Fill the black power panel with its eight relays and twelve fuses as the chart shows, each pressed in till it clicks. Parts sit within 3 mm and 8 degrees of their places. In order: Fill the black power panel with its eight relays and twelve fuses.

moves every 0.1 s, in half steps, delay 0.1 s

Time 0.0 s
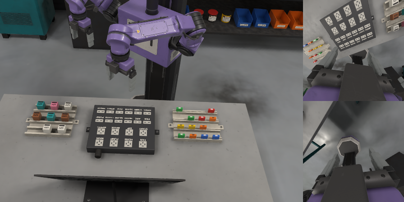C548 R427711533500600500418500557094e402665612 L480697448500600500418500557094e549657494

hold
B502500504
B506500514
B512500528
L501502496 B519501543
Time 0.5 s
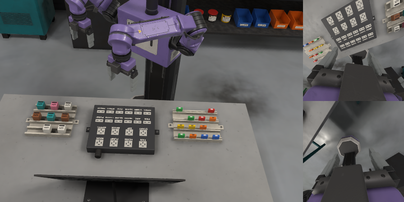C548 R428711530500600500417500555094e401665610 L483697446500600500417500555094e550657493

R501500494 L503502493 B525501556
B529502566
R504500496 L504502498 B532502572
B534502578
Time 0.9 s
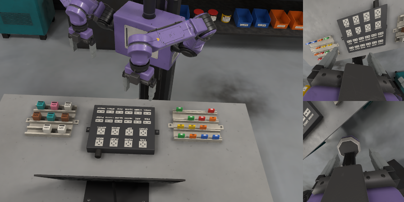C548 R433711507500600500409500541094e395665585 L501697433500600500409500541094e559657491

B535503579
B535503579
B533502574
L502500500 B530502566
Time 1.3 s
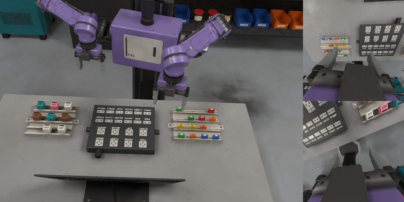C548 R447711478500600500402500520094e392664545 L530697421500600500402500520094e573657491

B525502558
B520501546
L499498502 B515501532
R497500503 L495498502 B509501518
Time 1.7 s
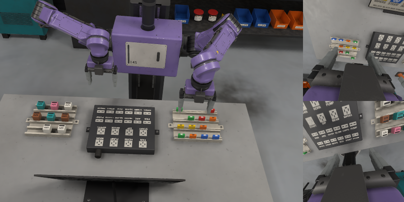C548 R461711460500600500400500505094e396664516 L551697416500600500400500505094e583657492

R495500502
L495498502
hold
hold
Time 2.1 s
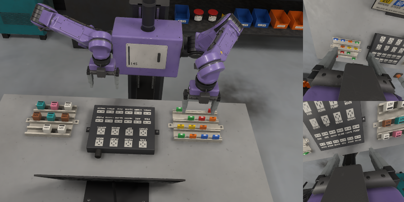C548 R462711458500600500400500503094e397665510 L553697416500600500400500503094e585657492

hold
hold
hold
hold
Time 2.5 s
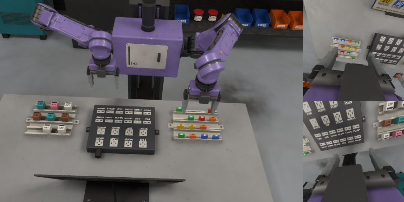C548 R462711458500600500400500503094e397665510 L553697416500600500400500503094e585657492

B500500500 E498501
E482509
E455522
E428535
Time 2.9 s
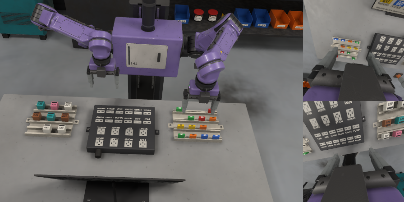C548 R462711458500600500400500503094e397665510 L553697416500600500400500503094e585657492

E417541
E429535
hold
hold
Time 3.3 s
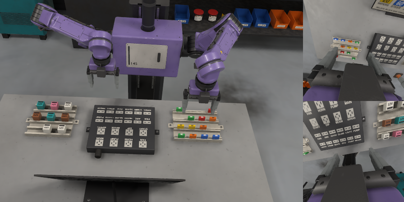C548 R462711458500600500400500503094e397665510 L553697416500600500400500503094e585657492

hold
hold
hold
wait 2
R482512494500500500460
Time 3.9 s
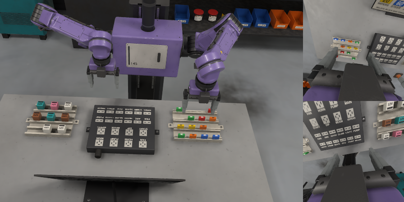C548 R462711458500600500400500503094e397665510 L553697416500600500400500503094e585657492

R460526489500500500460
R428546482500500500473
R405558476500498500500
R393568472e438572515
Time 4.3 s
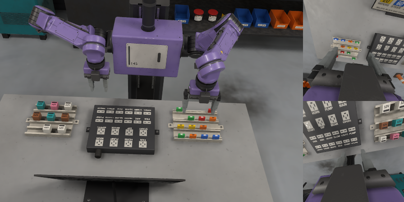C548 R454716456500600500400500503046e393668511 L553697416500600500400500503094e585657492

R389570470e442576517
R389570470e448576519
R391570468e456570523
R397566472e464564521
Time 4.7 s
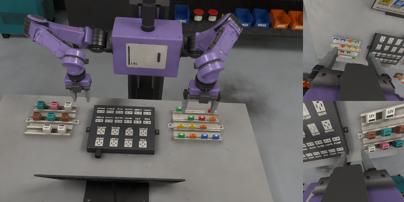C548 R435728451501600500400501502046e383681515 L553697416500600500400500503094e585657492

R405560474e470556519
R424554480500498502500
R444548485
R468540491
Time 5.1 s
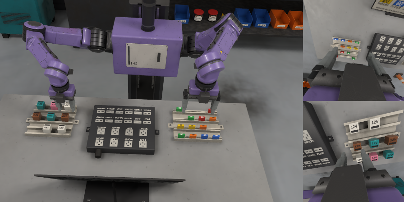C548 R420738446501600500400501501046e377691518 L553697416500600500400500503094e585657492

R486528496
R496516498
R500506500
hold
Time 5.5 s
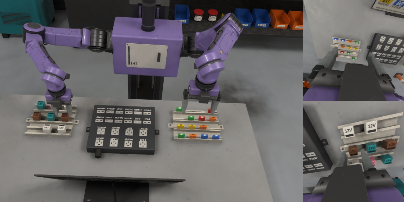C548 R417743446500600500400500501046e376694519 L553697416500600500400500503094e585657492

hold
R502518500
R502536500
R502546500
R500536500
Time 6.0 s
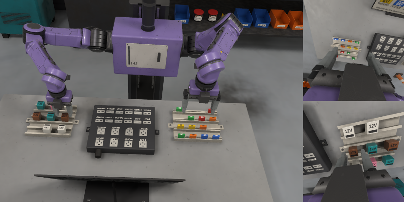C548 R417746446500600500400500501046e376695519 L553697416500600500400500503094e585657492

R500522500
hold
hold
hold
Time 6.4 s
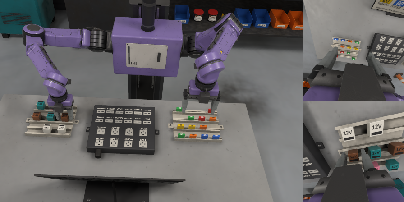C548 R417751445500600500400500501046e376696518 L553697416500600500400500503094e585657492

R500500500500500500460
R500500500500500500460
R500500500500500500460
R500500500500500500490
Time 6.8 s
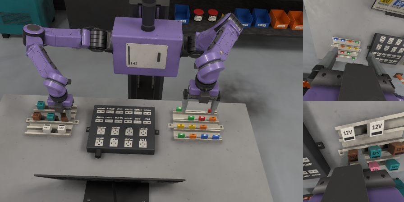C548 R417751445500600500400500501028e376696518 L553697416500600500400500503094e585657492

R500496500500500500490
R500476500500500500490
R502452500
R506432498
R516426496
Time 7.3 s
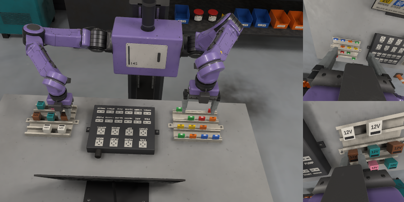C548 R417747445500600500400500501028e376695519 L553697416500600500400500503094e585657492

R542434485e523458471
R571448472e537450451
R599470462
R613486456
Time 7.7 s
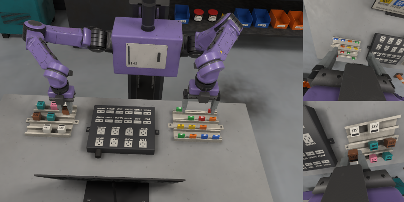C548 R423736443500600500400500501028e380688515 L553697416500600500400500503094e585657492

R621496455
R621498455e572460426
R621500455e578470426
R621500453e582478428
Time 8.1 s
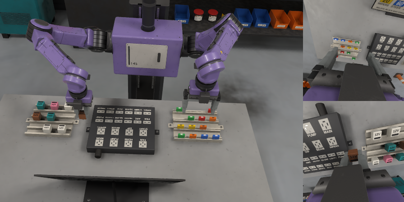C548 R443734436499600501400499501028e392678501 L553697416500600500400500503094e585657492

R621502453e589482430
R623500453e595486434
R623500453e599490440
R621500453e605498444
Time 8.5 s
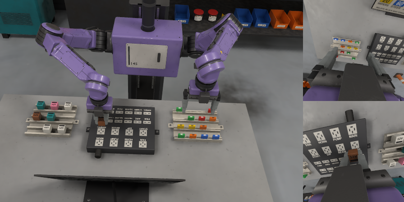C548 R463734428499600501400499501028e407674489 L553697416500600500400500503094e585657492

R621502453e609504448
R621502453e613512454
R619502455e613518462
R611506458e611526468
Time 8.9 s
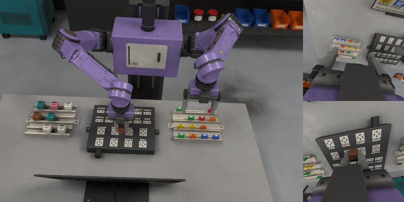C548 R484734419499600501400499501028e426675479 L553697416500600500400500503094e585657492

R593514464e596530476
R571522472e576532480
R542528483
R518528492
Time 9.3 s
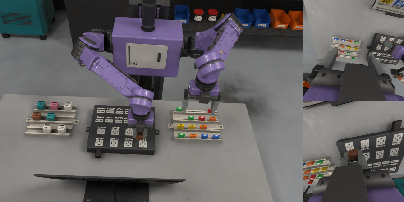C548 R502736413499600501400499501028e444679474 L553697416500600500400500503094e585657492

R504520496
hold
hold
hold
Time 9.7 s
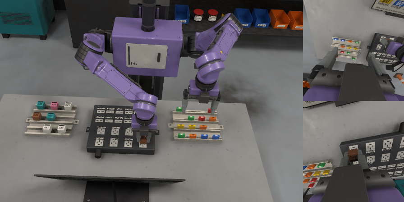C548 R504740412500600500400500501028e447682473 L553697416500600500400500503094e585657492

hold
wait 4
R498508500
R496514500
R496516500
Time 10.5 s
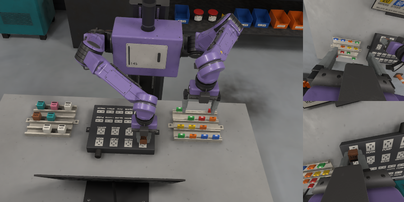C548 R504741412500600500400500501028e446682473 L553697416500600500400500503094e585657492

R498512500
R500512500
R500514500
R500512500
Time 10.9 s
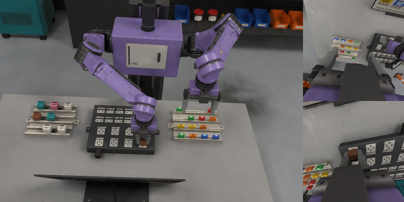C548 R504743412500600500400500501028e446682472 L553697416500600500400500503094e585657492

hold
hold
hold
R500516500
R500528500
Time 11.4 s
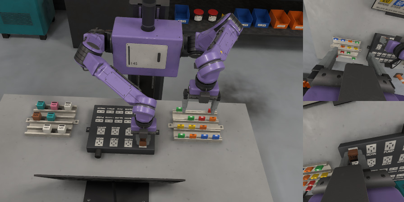C548 R504744412500600500400500501028e446683472 L553697416500600500400500503094e585657492

R500530500
R500524500
R500508500
R500498500
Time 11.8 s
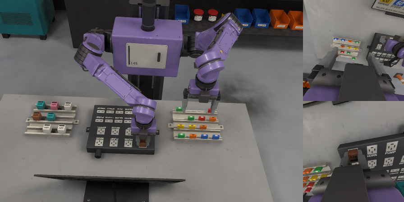C548 R504746412500600500400500501028e446683472 L553697416500600500400500503094e585657492

hold
R500496500
hold
hold
R500496500500500500518
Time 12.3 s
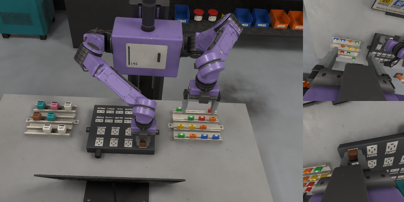C548 R504746412500600500400500501028e446683472 L553697416500600500400500503094e585657492

hold
hold
hold
R500488500
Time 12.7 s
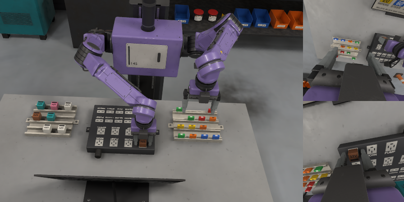C548 R504745412500600500400500501046e446683472 L553697416500600500400500503094e585657492

R498466500
R488454502e488484508
R472460507e470482509
R444478513e440482511
